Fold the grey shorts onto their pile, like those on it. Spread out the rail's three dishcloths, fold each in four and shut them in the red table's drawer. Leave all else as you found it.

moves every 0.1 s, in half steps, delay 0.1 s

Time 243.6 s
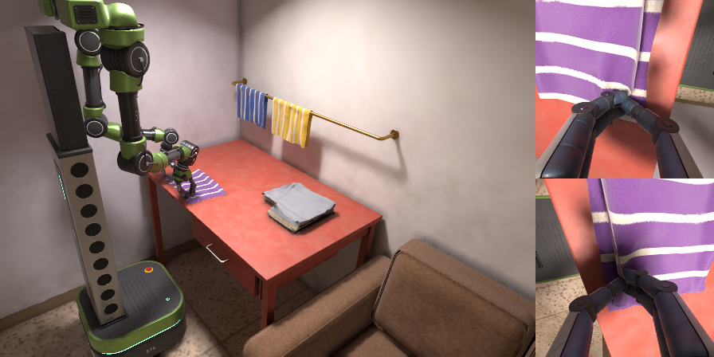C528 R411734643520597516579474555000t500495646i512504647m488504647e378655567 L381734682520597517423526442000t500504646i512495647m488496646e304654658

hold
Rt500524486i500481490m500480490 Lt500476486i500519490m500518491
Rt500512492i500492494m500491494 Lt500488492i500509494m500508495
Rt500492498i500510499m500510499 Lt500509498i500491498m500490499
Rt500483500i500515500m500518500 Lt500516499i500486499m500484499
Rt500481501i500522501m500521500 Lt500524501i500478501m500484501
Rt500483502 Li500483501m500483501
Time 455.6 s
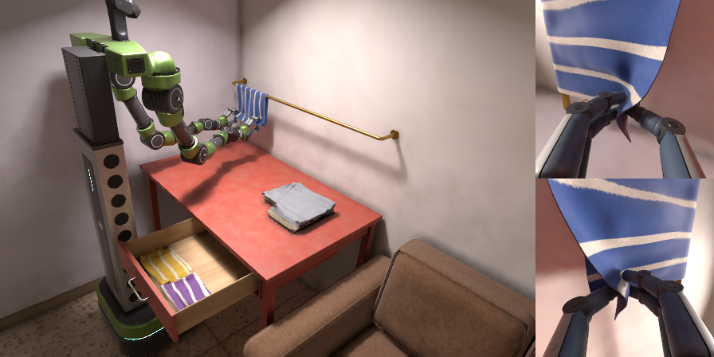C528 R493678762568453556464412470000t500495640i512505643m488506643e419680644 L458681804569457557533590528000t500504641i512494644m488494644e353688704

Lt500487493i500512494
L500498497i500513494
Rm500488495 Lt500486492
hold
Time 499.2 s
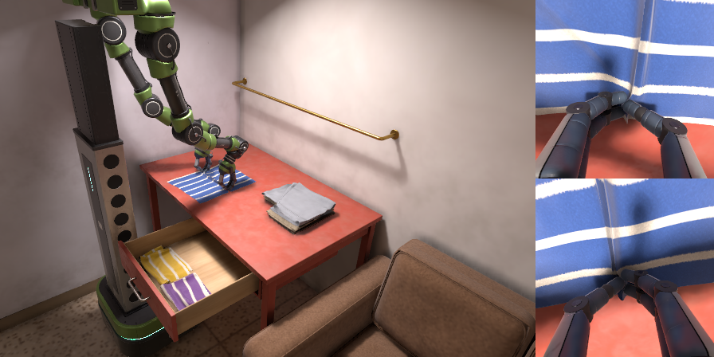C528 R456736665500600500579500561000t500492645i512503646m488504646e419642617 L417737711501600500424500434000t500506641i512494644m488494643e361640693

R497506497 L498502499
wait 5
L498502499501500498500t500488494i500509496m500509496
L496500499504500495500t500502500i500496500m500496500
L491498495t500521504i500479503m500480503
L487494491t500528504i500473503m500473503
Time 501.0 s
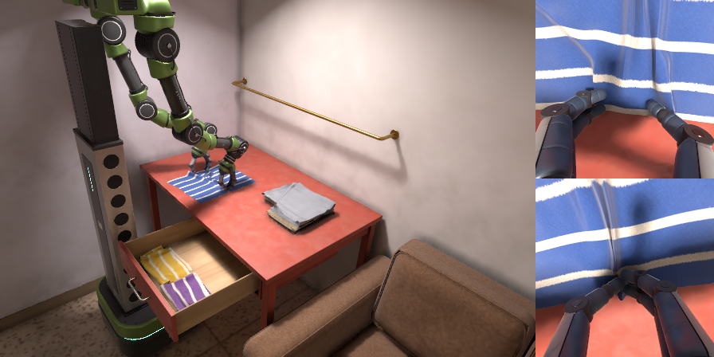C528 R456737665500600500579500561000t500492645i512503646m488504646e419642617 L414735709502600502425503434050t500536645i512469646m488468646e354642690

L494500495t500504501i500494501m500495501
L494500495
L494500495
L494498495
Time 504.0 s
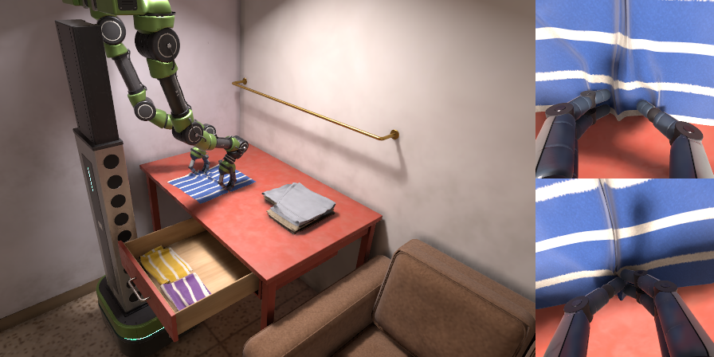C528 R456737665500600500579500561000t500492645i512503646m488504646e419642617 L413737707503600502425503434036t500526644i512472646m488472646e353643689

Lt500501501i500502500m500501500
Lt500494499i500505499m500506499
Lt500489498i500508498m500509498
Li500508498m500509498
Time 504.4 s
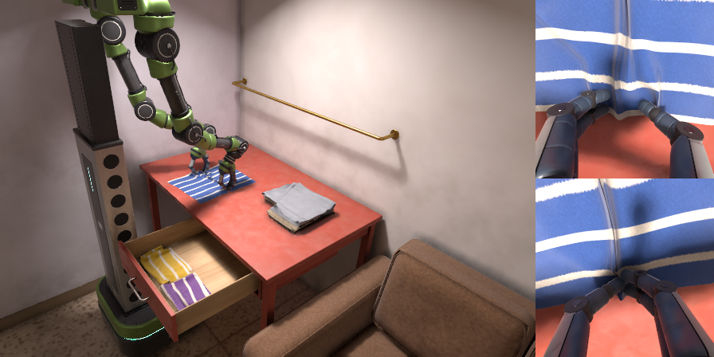C528 R456737665500600500579500561000t500492645i512503646m488504646e419642617 L413736707502600501425503434037t500527645i512473647m488472647e353643689

Lt500489497i500508498m500509498
Lt500494499i500505499
Lt500499500i500502500m500502500
Lt500502501i500500501m500500501
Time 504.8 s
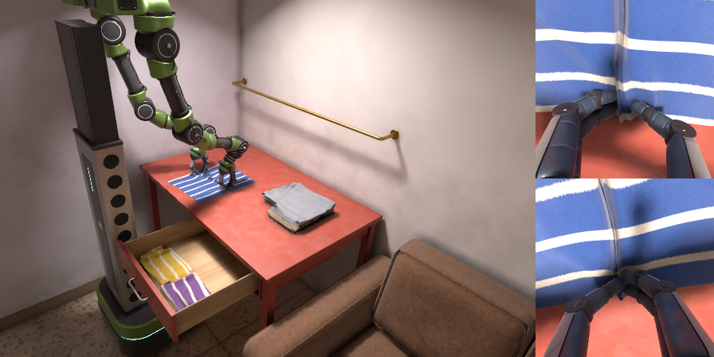C528 R456737665500600500579500561000t500492645i512503646m488504646e419642617 L413737707502600502425503434016t500515642i512482644m488482644e353643689

Lt500504502i500499502m500498502
Lt500505503i500498502m500497502
Lt500506503i500497502
Lt500506502m500497501
Lt500504502i500499501m500499501
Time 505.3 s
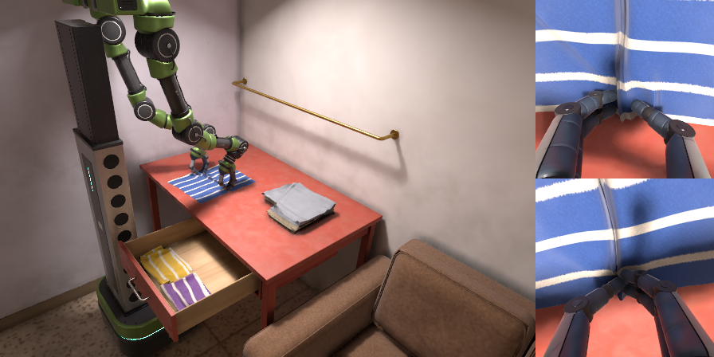C528 R456737665500600500579500561000t500492645i512503646m488504646e419642617 L413737707503600502425503434019t500517644i512481646m488481646e352643689

hold
Lt500500501i500501500
Lt500494498i500506498m500505499
Lt500489496i500510497m500509497
hold
Lt500496499i500505499m500504499
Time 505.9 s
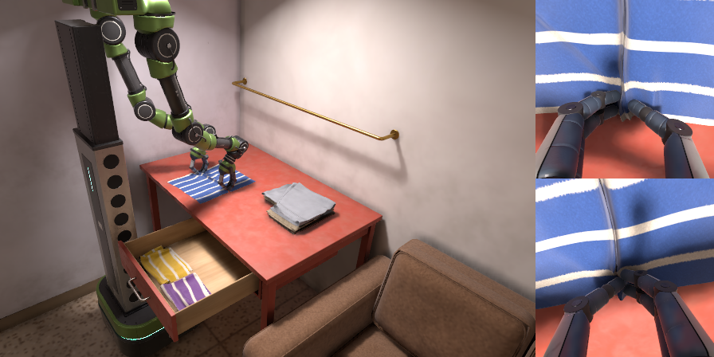C528 R456737665500600500579500561000t500492645i512503646m488504646e419642617 L413737707503600502425503434007t500511642i512487645m488486644e352643689

Lt500501501i500501500m500500501
Lt500503502i500499501
Lt500503502m500498502
Lt500502501m500499501
Lt500498500i500503500m500502500
Lt500495498i500505499m500504499
Lt500488494i500511496m500510496
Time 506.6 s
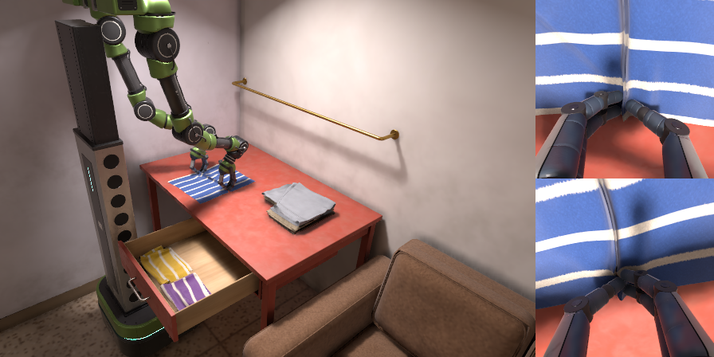C528 R456737665500600500579500561000t500492645i512503646m488504646e419642617 L413737707503600502425503434004t500510643i512489645m488488645e352643689

Lt500484492i500514494m500513495
Lt500484492m500512495
L498502499
hold
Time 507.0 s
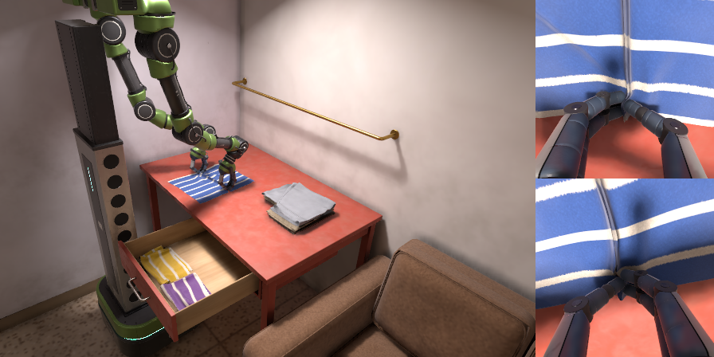C528 R456737665500600500579500561000t500492645i512503646m488504646e419642617 L413737707503600502425503434000t500507642i512492644m488492643e352643689

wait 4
R497504497 L500500500
R497502497501498498500 L500498500501500498500
R497496497503498497500 L501492498504500495500
R496490499505498494500 L500486497505500494500i500513494m500511495
R496484499507500492500 L500480497507500492500
R494478500508500491500 L501476498508500491500
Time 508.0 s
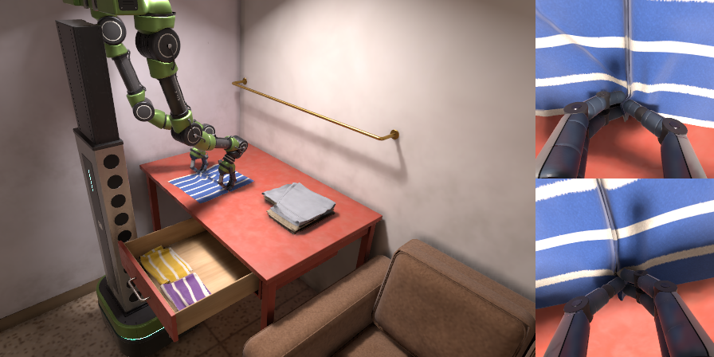C528 R456736665502600502579498561000t500492645i512503646m488504646e418643615 L413736707504600503425505435000t500506642i512492644m488492643e350644688

R494472500509498489500 L501472498509498489500t500485492m500512495
R496466502509498487500 L503468500509498489500
R499462502512498484500 L504464501510500488500
R499458502513500485500 L506458502512500486500i500513494
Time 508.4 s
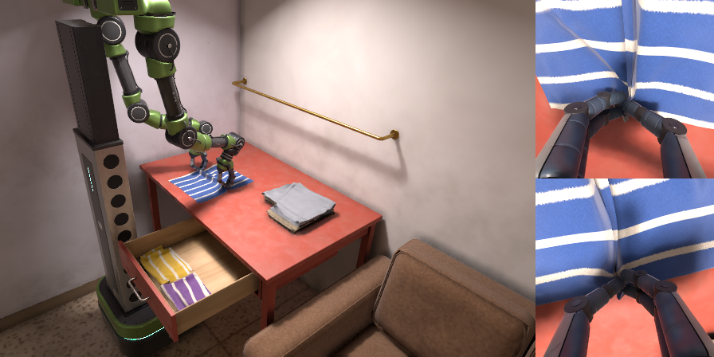C528 R455731665509599507578488562000t500492645i512503646m488504646e411645608 L414731707511599509426514434000t500506642i512492644m488492644e343645685

R499456502514500483500 L506456505513502485500
R500454503514500483500 L506454505514500483500
R503452503514500483500 L508452507514500483500
R505452504514500483500 L509452508513500485500
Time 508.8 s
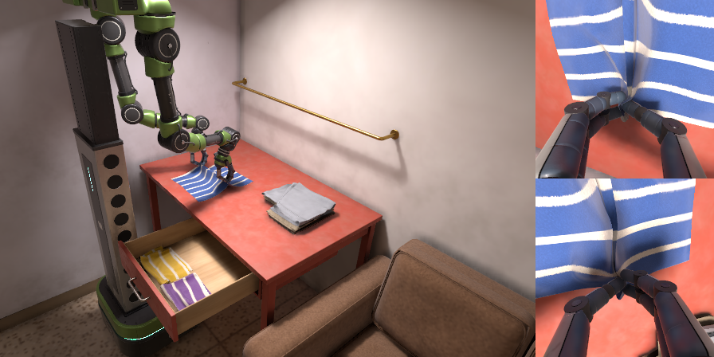C528 R455724666518597515576477560000t500492645i512503646m488504646e407646602 L415724708519597516427525436000t500506642i512493644m488492644e338646683

R505452504514500483500 L511452509513502485500
R503452505513500482500 L511452509513502485500
R503452505513500482500 L509452508513500485500
R505454504513500485500 L509454508513500485500
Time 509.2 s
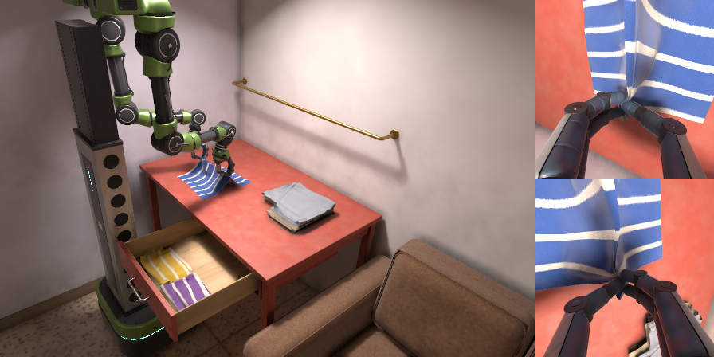C528 R457715667528593523573464558000t500492645i512503646m488504646e402646597 L418715710528593523429536439000t500506641i512493644m488492644e333646681

R505454504513500485500 L509454508512500486500
R506454505512500486500 L508454509512500486500
R505454507512500486500 L509454511512500486500
R505454507510500488500 L511454509510500488500
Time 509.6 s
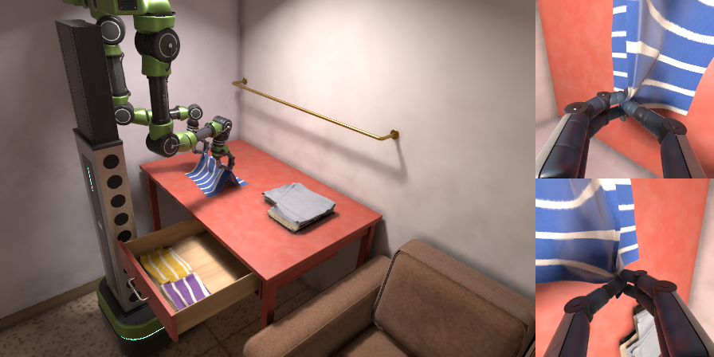C528 R458707668536588530569453555000t500492645i512503646m488503646e399646592 L419707711536588530433547442000t500506641i512493644m488492644e329646680

R506454505510500488500 L511454509510500488500
R508454507510500488500 L509454508510500488500
R506454505510502488500 L511456509512500486500
R506456505510502488500 L511456509512502486500
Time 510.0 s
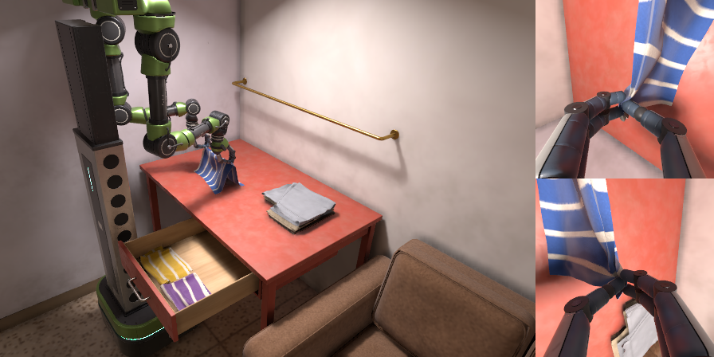C528 R460698670543583536565444551000t500492645i512502646m488503646e396646589 L422698714543583536437556446000t500506641i512493644m488492644e326646679

R506458505510500488500 L511458509510502488500
R508462507510500488500 L508460507509500489500
R506466505509500489500 L508466507508500491500
R505470504508500491500 L506470505507500492500
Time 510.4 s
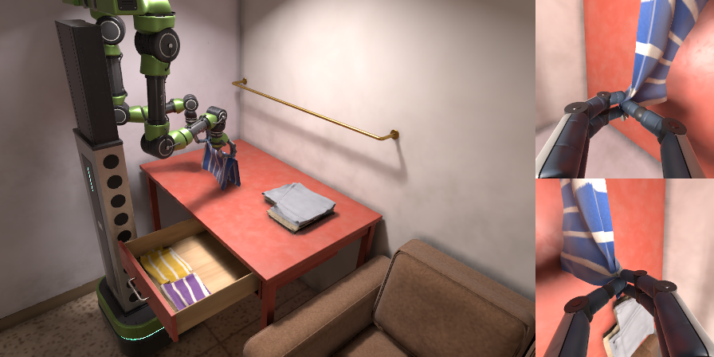C528 R461691671548578540562437547000t500492645i512502646m488503646e395645587 L424691715549578540441563450000t500506641i512493644m488492644e325646679

R503474503507500492500 L506476505507500492500
R503478503 L503480505505500494500
R500484503504500495500 L502484504504500495500
R500488503 L502488501503500497500
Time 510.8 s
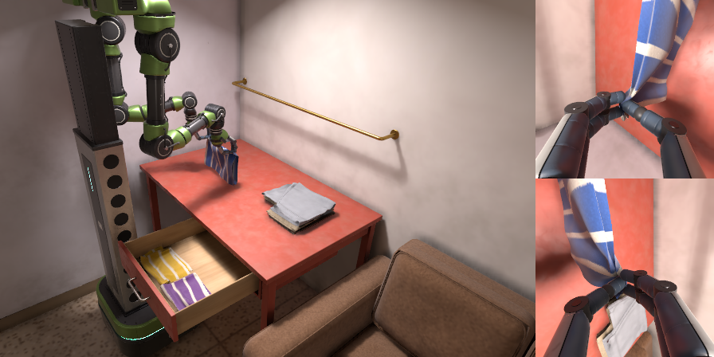C528 R462686672552574543559432545000t500492645i512502646m488503646e394645586 L425686717552573543444568452000t500506641i512493644m488492644e324646678

L500492500
hold
hold
hold
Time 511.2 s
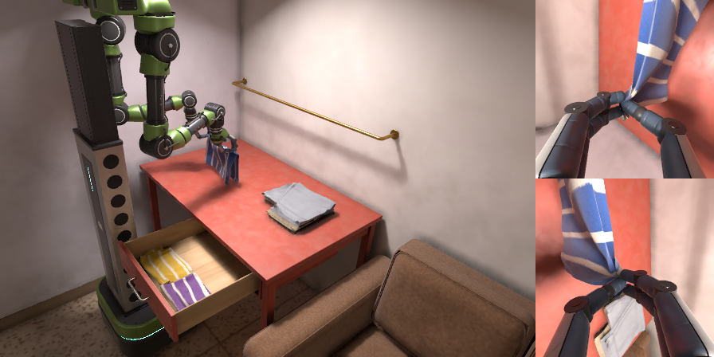C528 R462685672553573544558431544000t500492645i512502646m488503646e394645586 L426685717553573544445569453000t500506641i512493644m488492644e324646678

hold
hold
R497498497
L497498497
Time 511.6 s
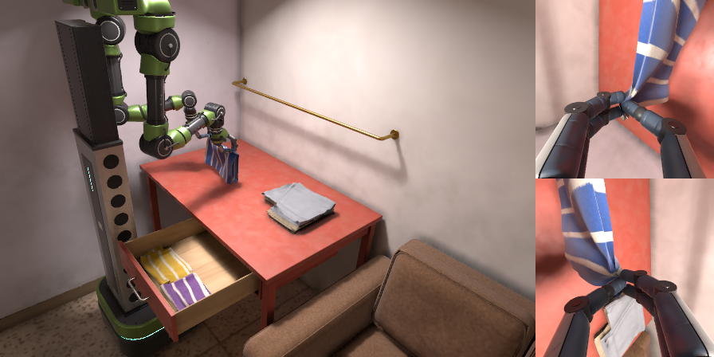C528 R462685672553573544558431544000t500492645i512502646m488503646e394645586 L426685717553573544445569453000t500506641i512493644m488492644e324646678

hold
hold
hold
hold
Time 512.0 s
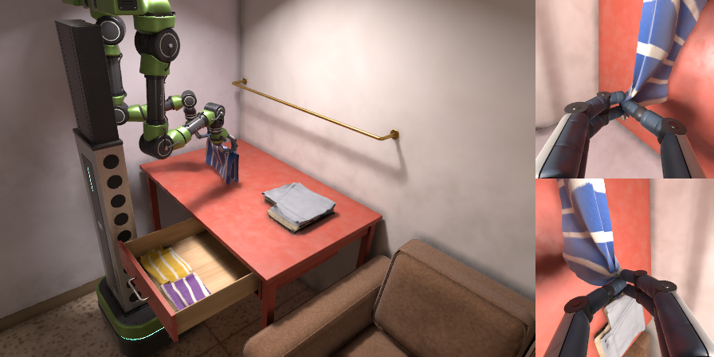C528 R462685672553573544558431544000t500492645i512502646m488503646e394645586 L426685717553573544445569453000t500506641i512493644m488492644e324646678

hold
hold
hold
hold
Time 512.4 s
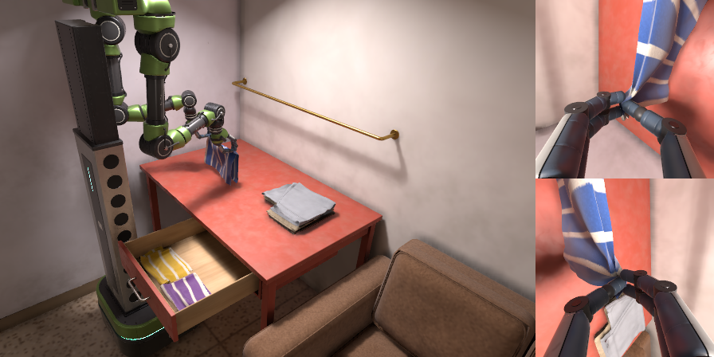C528 R462685672553573544558431544000t500492645i512502646m488503646e394645586 L426685717553573544445569453000t500506641i512493644m488492644e324646678

hold
hold
hold
hold
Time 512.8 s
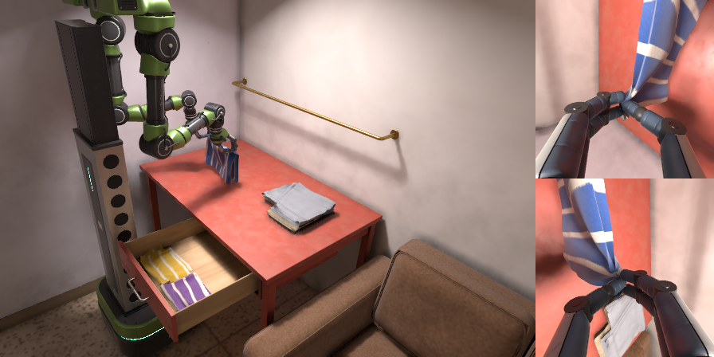C528 R462685672553573544558431544000t500492645i512502646m488503646e394645586 L426685717553573544445569453000t500506641i512493644m488492644e324646678

hold
R502500501 L502500501
R505502504 L506504505
R509506508 L511506509
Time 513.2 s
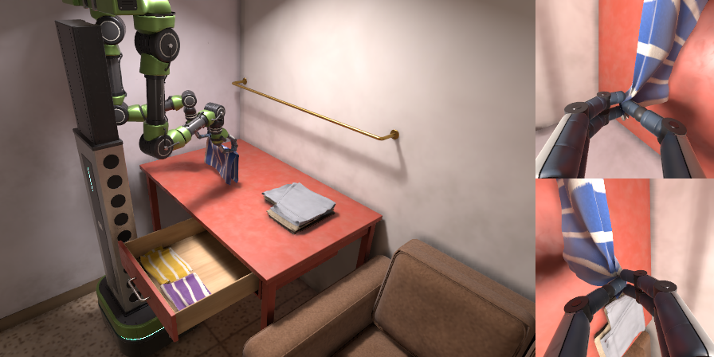C528 R463685672553573544558431544000t500492645i512502646m488503646e394645586 L426685717553573544445569453000t500506641i512493644m488492644e324646678

R514508512 L512510513
R517512514 L514512515
R518514516 L515514516
R515518513 L517518514
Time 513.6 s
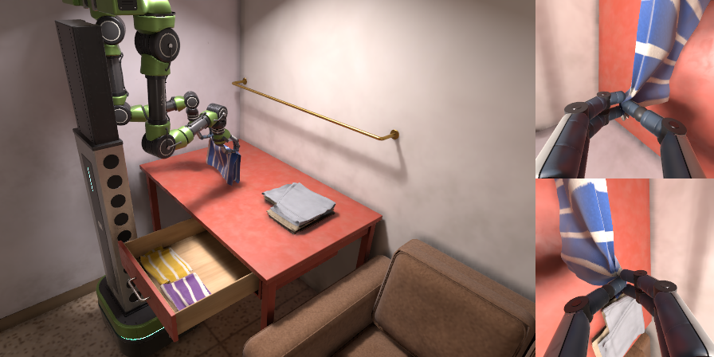C528 R465687675553573544558431544000t500492645i512502646m488503646e396646588 L428687720553573544445569453000t500506641i512493644m488492644e326646679

R512520510 L514520512
R505524504 L503524505
R497524497499500502500 L496524499499500502500
R486526488497500503500 L485524490497500503500
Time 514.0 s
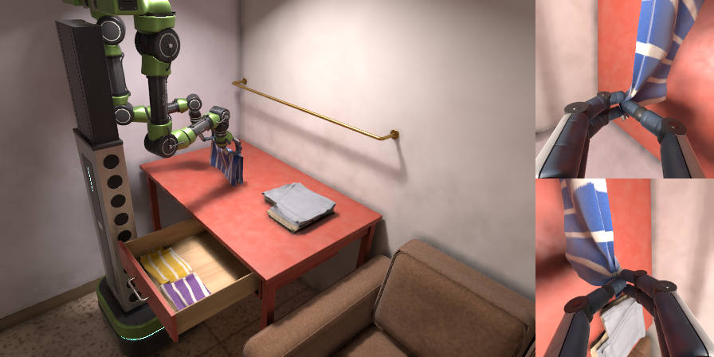C528 R467691677552573544558432544000t500492645i512502646m488503646e397646590 L431691722553573544445569453000t500506641i512493644m488492644e329646680

R476524482497500503500 L477524480496500505500
R470524477496500505500 L471524475496500505500
R468522473496500505500 L468522473496500505500
R467518471495500506500 L465520473495500506500
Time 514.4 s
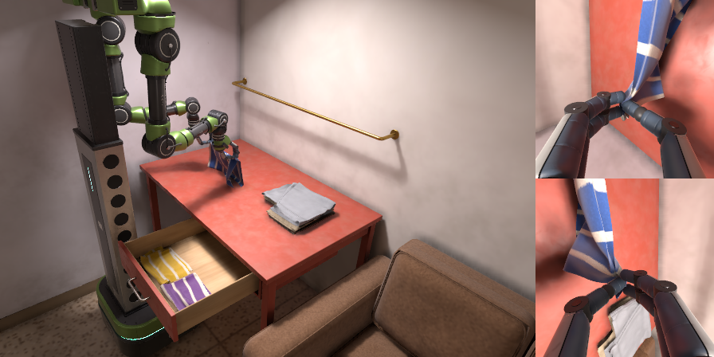C528 R464696674551575542560434545000t500492645i512502646m488503646e396646588 L427696718551575542443566451000t500506641i512493644m488492644e326646679

R464518471495500506500 L464518471495500506500
R462516470493500508500 L462516470493500508500
R462516470493500508500 L464514469493500508500
R464516469493500508500 L462516470493500508500
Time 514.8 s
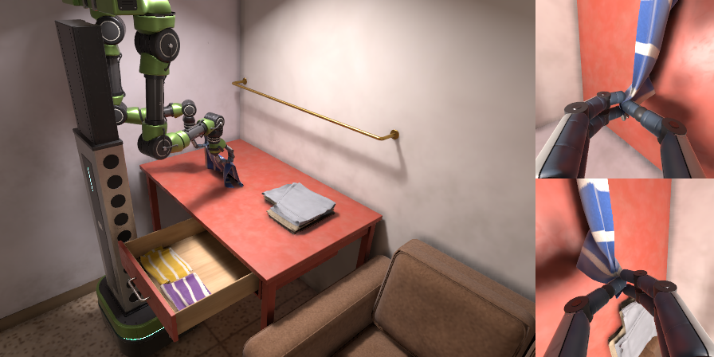C528 R457699668547579539563439548000t500492645i512502646m488503646e393645583 L420699713547579539440561449000t500506641i512493644m488492644e321646678

R464518471493500508500 L465518470495500506500
R465522473493500508500 L467522471495500506500
R468522475495500506500 L468524473493500508500
R470526474495500506500 L468526475493500508500
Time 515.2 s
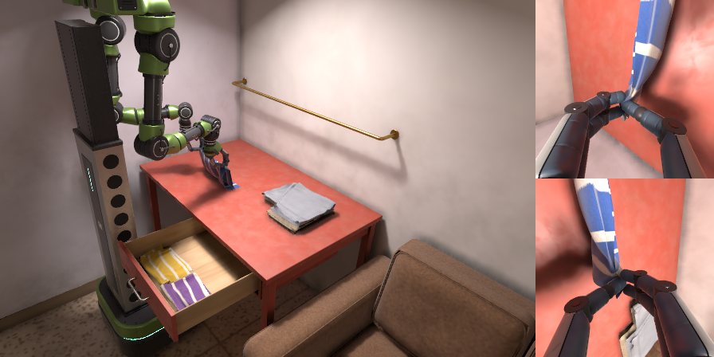C528 R451703664544582537565443550000t500492645i512502646m488503646e391644580 L415703708544582537438558447000t500506641i512493644m488492644e317645677

R470526474493500508500 L470526477493500508500
R471528475493500508500 L470528477493500508500
R470528477493500508500 L471528475493500508500
R470530477495500506500 L471530475495500506500
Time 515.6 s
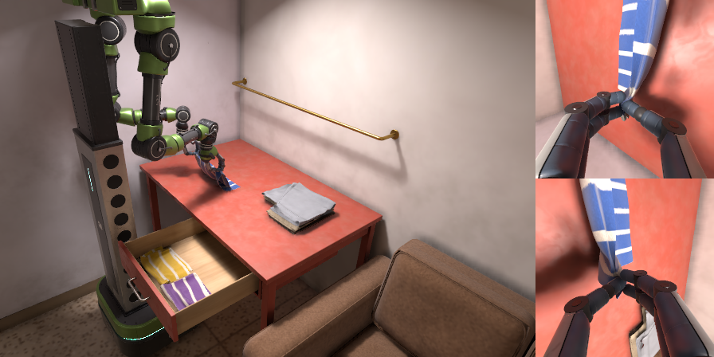C528 R446708659540585533568448552000t500492644i512502646m488503646e390643577 L409708703540585533435552445000t500506641i512493644m488492644e314645677

R470530477496500507500 L470530477495500506500
R473528476496500507500 L470530477495500506500
R473528476493500508500 L471528478493500508500
R473530476493500508500 L473528476493500508500
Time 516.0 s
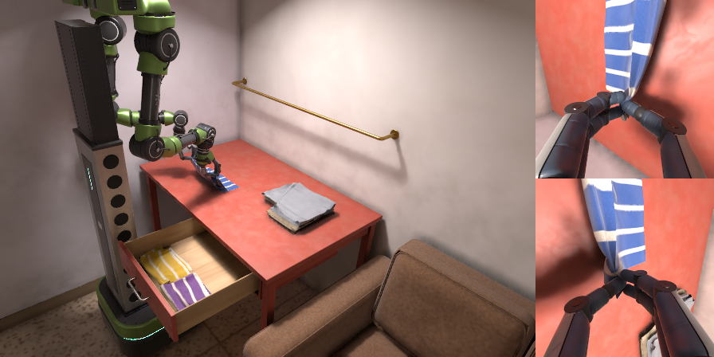C528 R441714655537588530570453554000t500492644i512502646m488503646e388642574 L404714699536588531433548443000t500506641i512493644m488492644e311644677

R470532477493500508500 L473530476493500508500
R471532478495500506500 L473532476495500506500
R471530478495500506500 L471532478495502506500
R473530476495500506500 L470532477495502506500
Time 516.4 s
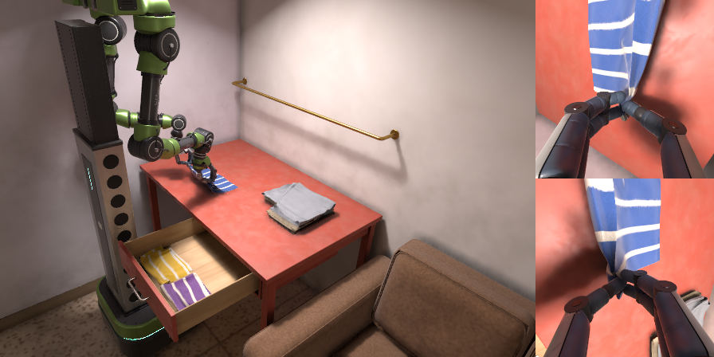C528 R436719651533590527571457555000t500492644i512502646m488504646e388642573 L400719696533590528431543442000t500506641i512493644m488492644e310644677

R473530476496500507500 L471530478493500505500
R473532476493500508500 L473530476493500508500
R473532476493500508500 L474530478493500508500
R473530479495500506500 L474530478493500508500
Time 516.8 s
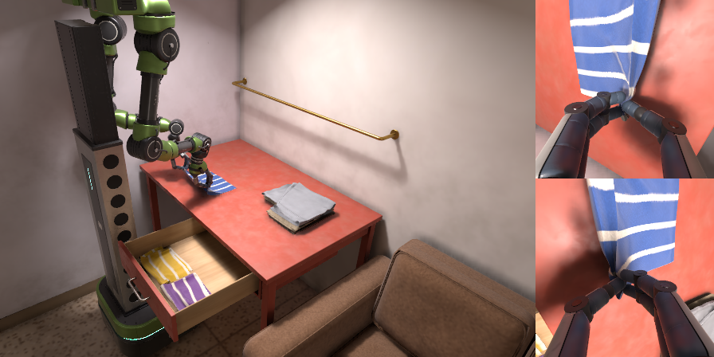C528 R431725646529593524573463557000t500492644i512502646m488504646e388642571 L394725691529593524429538440000t500506641i512493644m488492644e308644677

R474528478496500507500 L473530479495500506500
R476526479496500507500 L473526479495500506500
R476524479493498508500 L474524481495500506500
R477520483493500508500 L479520482495500506500
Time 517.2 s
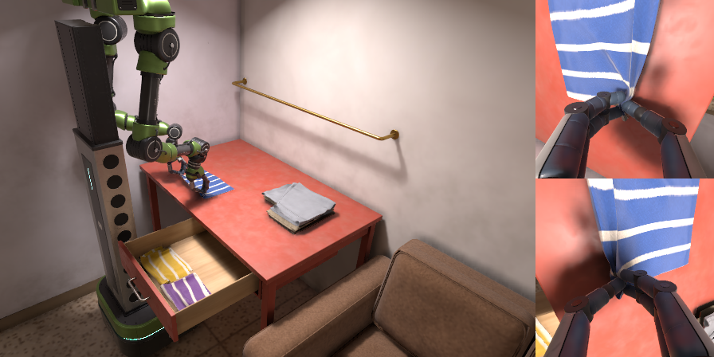C528 R427730643526594522575467558000t500492644i512502646m488504646e388641570 L390730688526594521428533439000t500506641i512493644m488492644e307643678

R481518486495500506500 L482518484495500506500
R485514490496500505500 L485516487495500506500
R488512490497500503500 L488512490
R491508492497500503500 L491508492497500503500
